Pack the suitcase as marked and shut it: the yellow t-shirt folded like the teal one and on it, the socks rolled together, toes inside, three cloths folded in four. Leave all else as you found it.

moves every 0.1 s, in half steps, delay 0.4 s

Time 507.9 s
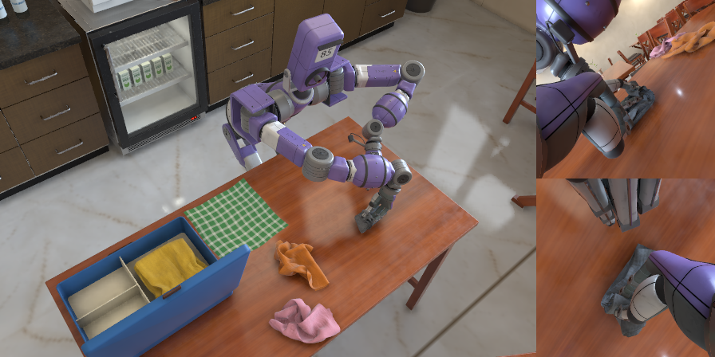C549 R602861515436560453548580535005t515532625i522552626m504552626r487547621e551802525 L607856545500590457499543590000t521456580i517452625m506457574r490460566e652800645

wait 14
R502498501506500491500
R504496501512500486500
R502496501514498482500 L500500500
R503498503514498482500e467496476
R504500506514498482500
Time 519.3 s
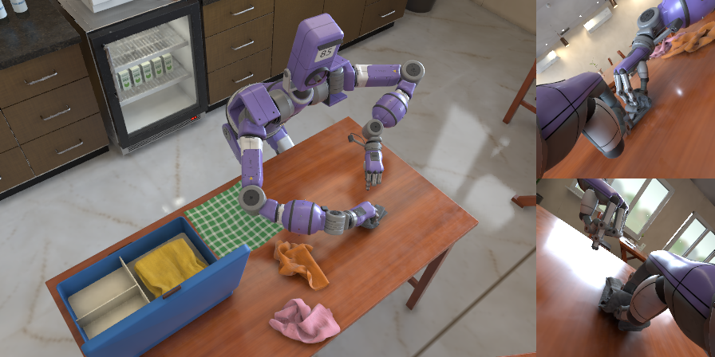C549 R604864516540588525574453548009t516531625i522555626m505555626r487549622e498834509 L607856545500590457499543590000t521456580i517452625m506457574r490460566e652800645

R503462503483496526500e534446490
R503456503483496526500m500495498e538442492
R500452504483496526500t500515496i499490497
R495448502481496525500
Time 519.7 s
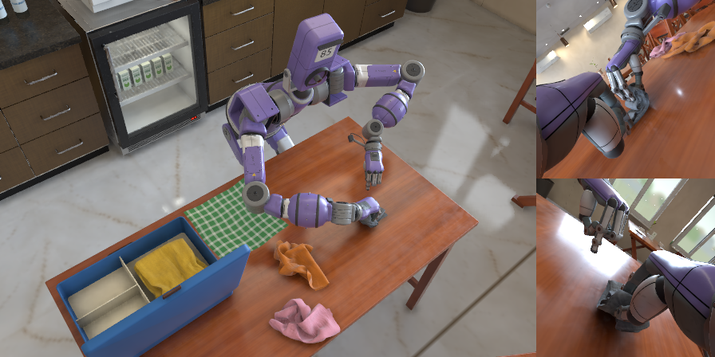C549 R604859516527595518579468552009t516531625i522555626m505555626r487548622e502825506 L607856545500590457499543590000t521456580i517452625m506457574r490460566e652800645

R491444501482496523500i498489496m500495498
R490452503486496518500t500516496m500494498
R490462503490496513500
R495480502
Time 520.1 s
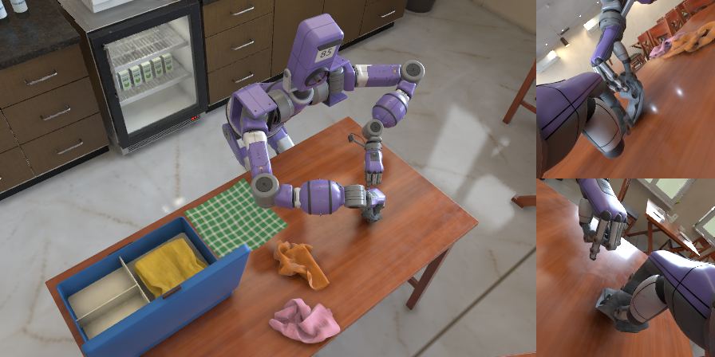C549 R603848516505600504581493558008t516531625i522554627m504554626r487548622e511810505 L607856545500590457499543590000t521456580i517452625m506457574r490460566e652800645

R498494499t501517495i500489496m500494497
hold
hold
hold
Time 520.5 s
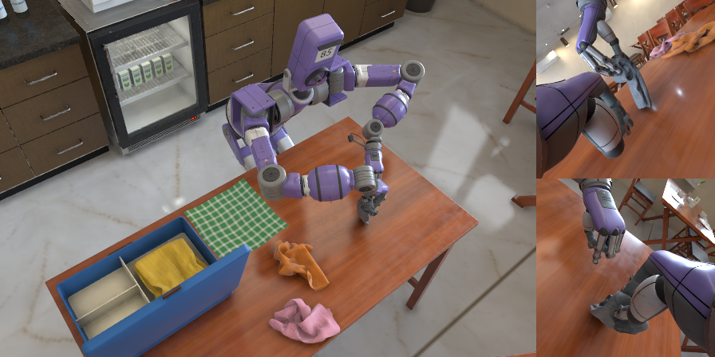C549 R601839517493600494579509560007t516531625i520553626m504553626r487548622e515803505 L607856545500590457499543590000t521456580i517452625m506457574r490460566e652800645

R500500500
hold
hold
hold
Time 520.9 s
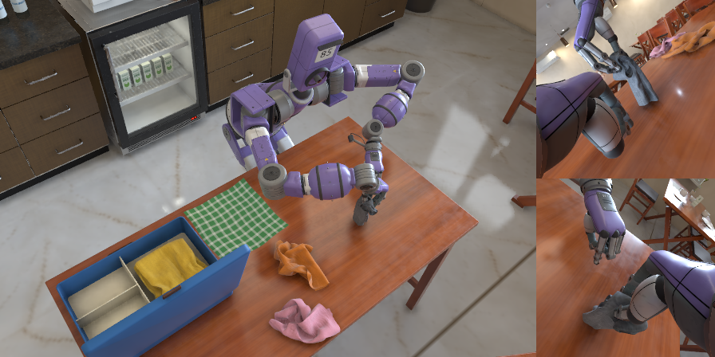C549 R601839516493600495579509560007t516531625i522553626m503553626r487548622e515803505 L607856545500590457499543590000t521456580i517452625m506457574r490460566e652800645

hold
hold
hold
hold
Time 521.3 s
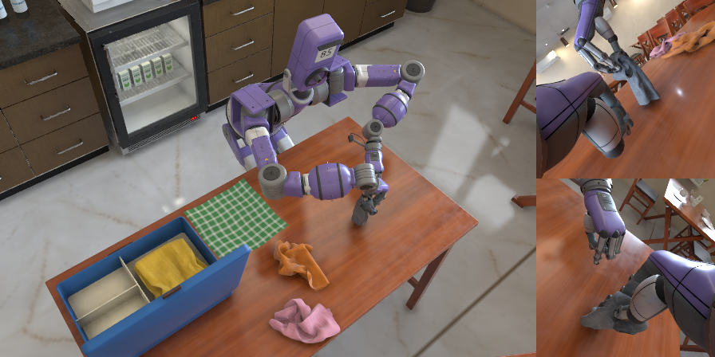C549 R601839516493600495579509560007t516531625i522553626m503553626r487548622e515803505 L607856545500590457499543590000t521456580i517452625m506457574r490460566e652800645

hold
hold
hold
R487480495499500502500 L511474504504496500500e498466506
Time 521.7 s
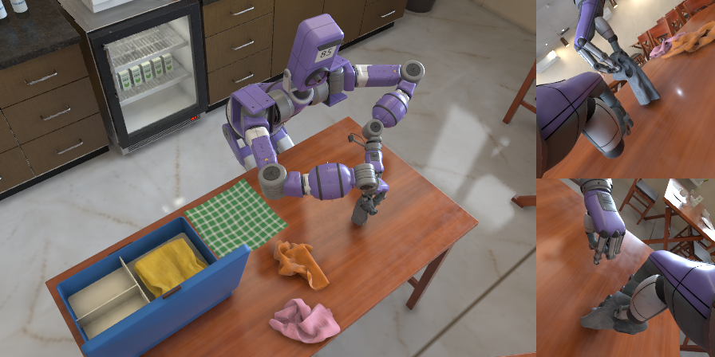C549 R601839516493600495579509560007t516531625i522553626m503553626r487548622e515803505 L607856545500590457499543590000t521456580i517452625m506457574r490460566e652800645

R472456489e493488497 L522448509509494499500e494448519
R457436485497500501500e469466496 L530426512511490500500e491454533
R447432481497500503500e463454496 L535416514513488501500e491464539
R442432479499500504500e462462498 L537416515514488502500e490474535
R439442475499500504500e461474499 L538424513514488502500e493486527
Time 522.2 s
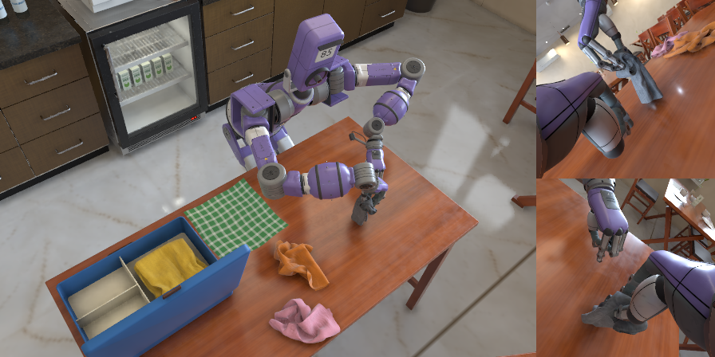C549 R599836515493600494579509560007t516531625i522553626m503553626r487548622e514802505 L609852546501591459498541591000t521456580i517452625m506457574r490460566e651797645

R437454475499500504500e457480500 L536438512514488502500e497494518
R435466474499500504500 L535450514514490503500e497500512
R431478472499500504500 L536462512510492502500e498504510
R428482469 L537466511508492501500e499504508
